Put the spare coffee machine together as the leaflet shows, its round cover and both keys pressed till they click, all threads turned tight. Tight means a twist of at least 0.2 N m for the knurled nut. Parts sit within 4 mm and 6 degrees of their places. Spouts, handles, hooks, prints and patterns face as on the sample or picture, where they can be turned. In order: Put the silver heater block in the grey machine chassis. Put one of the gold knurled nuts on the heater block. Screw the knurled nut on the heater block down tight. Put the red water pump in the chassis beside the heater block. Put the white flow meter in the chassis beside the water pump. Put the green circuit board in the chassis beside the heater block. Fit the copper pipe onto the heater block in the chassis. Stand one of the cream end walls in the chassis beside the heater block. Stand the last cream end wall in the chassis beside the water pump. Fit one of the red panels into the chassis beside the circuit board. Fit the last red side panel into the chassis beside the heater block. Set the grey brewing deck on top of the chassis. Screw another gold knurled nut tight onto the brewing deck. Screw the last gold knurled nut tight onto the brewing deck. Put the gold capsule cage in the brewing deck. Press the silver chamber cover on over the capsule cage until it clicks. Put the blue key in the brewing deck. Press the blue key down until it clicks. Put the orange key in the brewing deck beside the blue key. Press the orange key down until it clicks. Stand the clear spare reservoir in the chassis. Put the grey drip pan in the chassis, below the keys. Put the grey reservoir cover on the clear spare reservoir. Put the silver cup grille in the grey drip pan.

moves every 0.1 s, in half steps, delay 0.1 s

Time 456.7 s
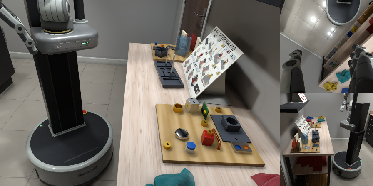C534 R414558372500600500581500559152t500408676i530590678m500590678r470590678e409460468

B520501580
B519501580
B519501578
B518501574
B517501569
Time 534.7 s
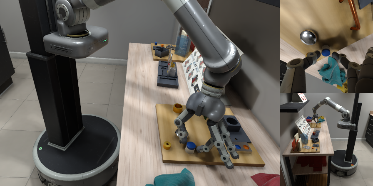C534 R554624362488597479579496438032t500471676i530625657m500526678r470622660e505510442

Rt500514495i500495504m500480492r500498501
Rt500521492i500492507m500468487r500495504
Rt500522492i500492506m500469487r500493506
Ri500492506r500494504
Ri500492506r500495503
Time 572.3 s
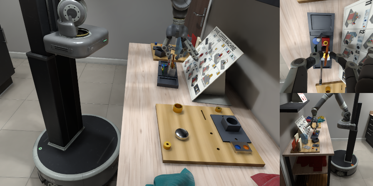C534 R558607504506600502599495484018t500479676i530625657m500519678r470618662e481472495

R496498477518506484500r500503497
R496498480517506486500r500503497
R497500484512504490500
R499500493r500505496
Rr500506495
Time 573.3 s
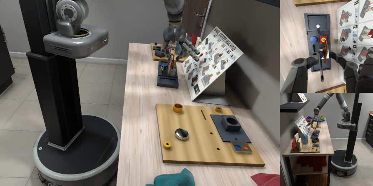C534 R557607500517597514597486479015t500480676i530625657m500518678r470622660e476469486

Rt500505500m500496500
Rt500505500m500496500
Rt500505500m500496500
Rt500499500m500499500
Rt500507497i500498502m500488495r500499502
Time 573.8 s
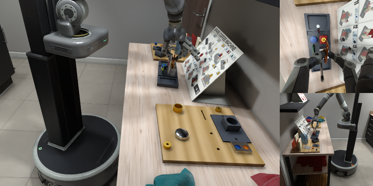C534 R557607500517597514597486479005t500486676i530625657m500514678r470624657e476469486

Rt500515493i500494505m500476488r500496504
Rt500522489i500492506m500468482r500493506
Ri500492506r500493506
Ri500492506m500469483r500492506
Ri500492505r500492506
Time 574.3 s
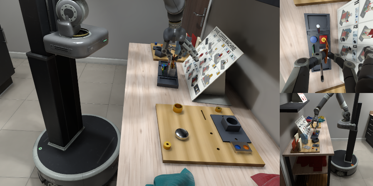C534 R557607500517597514597486479002t500487675i530616663m500512677r470618662e476469486

Ri500492505r500492506
Ri500492505r500492505
Ri500492505r500492505
Ri500492505r500492505
Ri500492504r500492505
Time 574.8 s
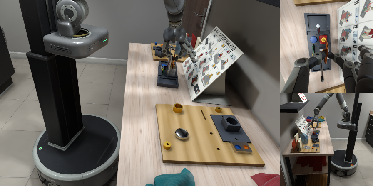C534 R557607500517597514597486479001t500487675i530605671m500512677r470606671e476469486

Ri500492504r500493504
hold
hold
hold
hold
R501500502497500500500
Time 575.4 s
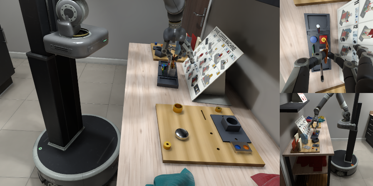C534 R557607500517597514597486479001t500487675i530596676m500512677r470599675e476469486

R501500504493498501500
R499502508489496502500
R499504508484496503500
R499504508481494503500
R501504510481494503500
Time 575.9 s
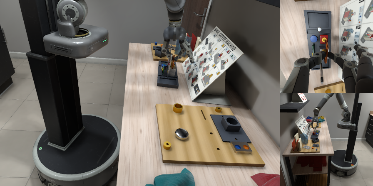C534 R557608501515599505598486483001t500487675i530596676m500512677r470599675e477469491

R499506508481496503500
R499506508483496502500
R500504506486496502500
R500502506490496501500
R500502503494498500500
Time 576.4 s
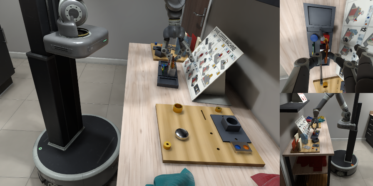C534 R557609503513599491598486489001t500487675i530596676m500512677r470599675e478471500

hold
hold
hold
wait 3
R500500500497500500500
R498500501
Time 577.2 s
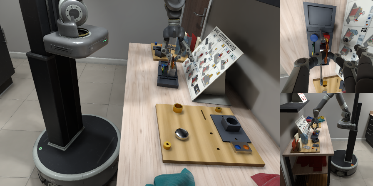C534 R557609503514598489598485490001t500487675i530596676m500512677r470599675e478471501

R500502503494500500500
R500502503492500499500
R501504504492500499500
R501506504493500501500
R500506503493498501500
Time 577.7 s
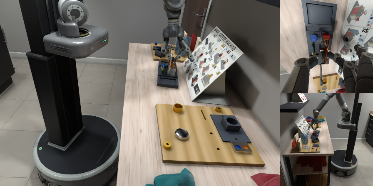C534 R557610504514598483598484491001t500487675i530596676m500512677r470599675e478472505

hold
R500502500497500500500
hold
R500500500
hold
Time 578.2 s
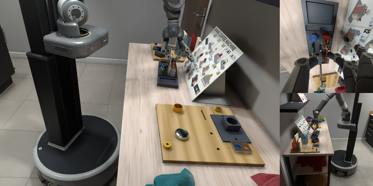C534 R557611504514597480598484492001t500487675i530596676m500512677r470599675e479473508

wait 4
R500502500
R500506500
R500510500
R500512500501502502500
R500510500
R500504500500500500500
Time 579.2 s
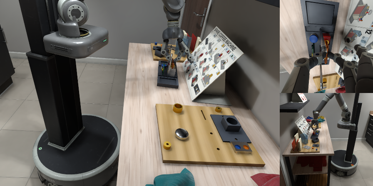C534 R557613504513597480598485491001t500487675i530596676m500512677r470599675e480474508

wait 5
Rt500510496m500483493
Rt500501500m500499500
Rt500498500m500501500
Rt500497500m500502500
Rt500496499m500503499
Rt500496500
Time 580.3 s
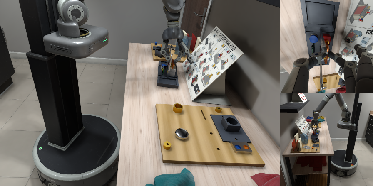C534 R557613504513597480598485492006t500485675i530596676m500515678r470599675e480474508

hold
Rt500497501i500512494m500502501r500511494
R499492498t500497501i500519489m500502501r500516490
R499482498i500523486r500516490
R500474500i500516489r500512491
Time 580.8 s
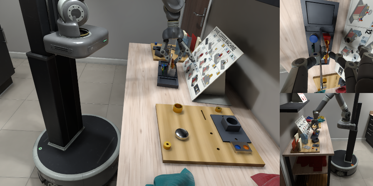C534 R557612504513597480598485492014t500481675i530609669m500518678r470609669e480474508

R500470500t500498500i500511491m500501500r500512491
R500476500i500505495r500509492
Ri500505496
Ri500503497r500503497
hold
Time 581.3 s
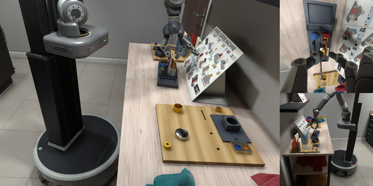C534 R557607504513597480598485492017t500479675i530620661m500519678r470623658e477472506

Ri500505496
R500492500t500491500i500505496m500509500
R500478500t500483500i500508493m500518500
R504458507500496500500t500475500i500504496m500525500
R507438520497490500500t500472500m500528500
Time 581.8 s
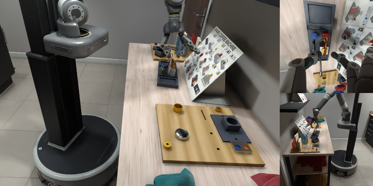C534 R557603504513597480599485492037t500469676i530624658m500529678r470624657e475471506

R514432546494480502500t500471500m500528500
R523440575490468504500t500470500m500528500
R531450594487460503500t500472500m500528500
R535456602487456503500t500479500m500520500
R532462602487454500500t500486499m500512499
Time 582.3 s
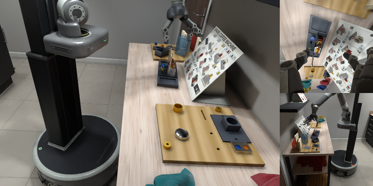C534 R563586523518596477597487521119t500429677i530624657m500571679r470624657e471469508

R532466602487454498500
R532470604487454498500t500495499
R533476606487454498500t500498500
R535486605488454495500t500498500
R533496606489452494500
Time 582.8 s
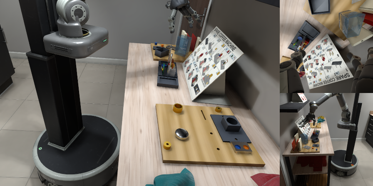C534 R573578552529592475578492562137t500419676i530624657m500579678r470624657e475475518

R533504606491452492500
R533514606489452491500
R533522606491452489500
R534530603494452490500
R534534600495454488500
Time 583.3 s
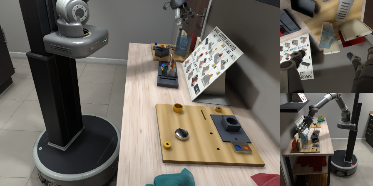C534 R582581582545588483541496591138t500418676i530624657m500579678r470624657e481485531

R534536600495454488500
R531536594497456487500
R528534581498460489500
R520530560499470490500
R513528534502482493500
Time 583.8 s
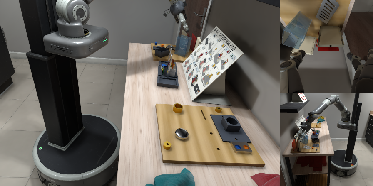C534 R591591608557582500502499600138t500418676i530624657m500579678r470624657e487497540

R506520516
R503508503502498499500
hold
hold
R500500497
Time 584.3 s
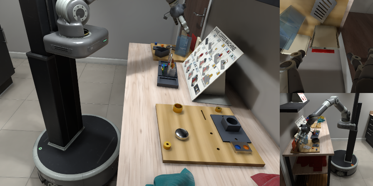C534 R592594611559581503496499600138t500418676i530624657m500579678r470624657e489501542

hold
hold
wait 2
R502510499t500509500m500491500
R500520497t500513500m500487500
R500528497m500487500
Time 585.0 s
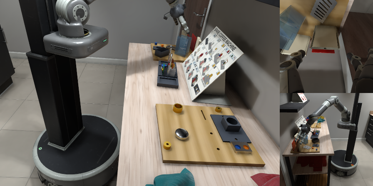C534 R592595611559581503496499600135t500420676i530624657m500578678r470624657e489501542

R500530497t500508500m500487500
R500528497t500505500m500487500
R500520500t500505500m500489500
R500510500t500506500m500494500
Rt500498500m500498500
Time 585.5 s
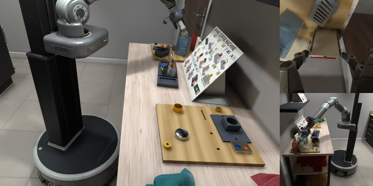C534 R592603611559581503496499600102t500432676i530624657m500558678r470624657e490504544

Rt500505501i500497503m500485500r500497503
Rt500515501i500493506m500470497r500494505
Rt500524500i500493506m500462494r500493506
Rt500525500i500492506m500465494r500492506
Rt500531498i500492506m500461492r500492506
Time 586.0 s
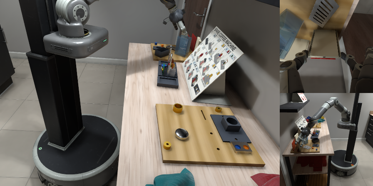C534 R592603611559581503496499600098t500432676i530619661m500553678r470620661e490504544

Ri500492506r500492506
Ri500492505m500460492r500492505
Rt500528499i500492505r500492505
Ri500492505r500492505
Ri500492505r500492505
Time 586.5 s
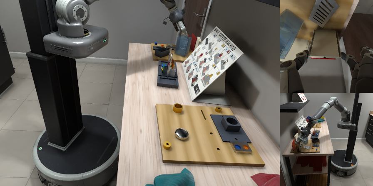C534 R592603611559581504496499600097t500434676i530608669m500554678r470608669e490504544

R500498500i500492505r500492505
R500484500
R494464500
R477438498
R456418498
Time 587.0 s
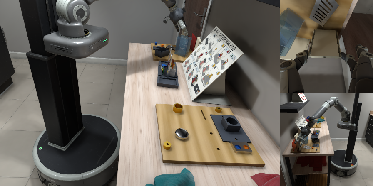C534 R592599611559581503496499600097t500434676i530598675m500554678r470598675e489502543

R436406500i500501499
R425406496
R423408484498506501500
R424412468498514501500i500498500
R435428440498526501500
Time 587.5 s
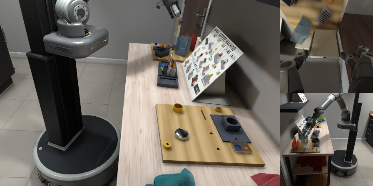C534 R575575609559581503497498600097t500433676i530599675m500554678r470598675e475484536

R448446413498538501500i500497501
R465466393498548501500
R477480385498552501500
R486490380498552501500
R488494379498552501500
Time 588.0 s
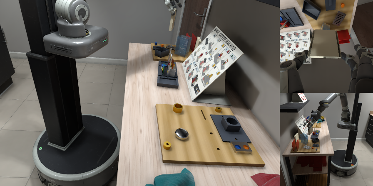C534 R562562584556581482532498595097t500433676i530595676m500554678r470598675e462472526

R488494379498554501500
R489496377498554501500e492492488
R492496377498552501500
R490494379498552501500
R489494377497554500500
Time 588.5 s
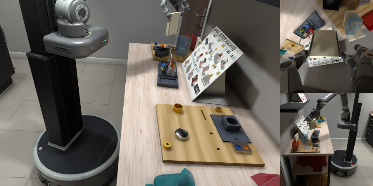C534 R558560550541581458573498568097t500433676i530595676m500554678r470598675e460468520

R489494377497554500500
R492494377498552501500
R492496375498552501500
R491496376498552501500
R490498379498552501500
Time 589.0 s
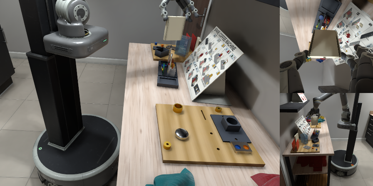C534 R555559516515581444597499525097t500433676i530595676m500554678r470598675e462467514

R492506390498546501500
R494518407500538500500
R495528449500522500500
R497532484
R498520501
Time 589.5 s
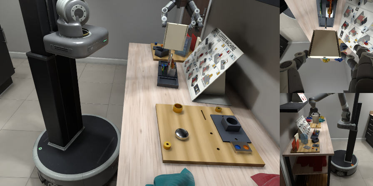C534 R553562489493581442599499486097t500433676i530595676m500554678r470598675e469469510

R500506503
R500500500500500500500
hold
hold
hold
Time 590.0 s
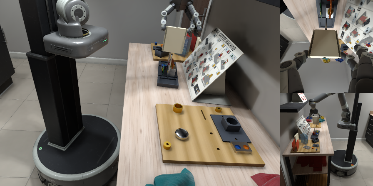C534 R553565490492581442599499486097t500433676i530595676m500554678r470598675e470469511

R500498500
hold
hold
R500502500499496498500
R499506498497494497500
R497508500497496497500
